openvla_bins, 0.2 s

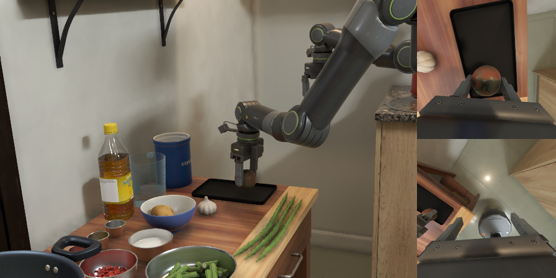R 373 -130 1669, 6 96 26, 94 -14 32, 110. L 116 120 1572, -2 95 31, 62 -23 75, 63. Camera 1351, -5 -96 -26

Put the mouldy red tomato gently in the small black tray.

128 128 128 128 128 128 255 130 137 137 128 128 128 142
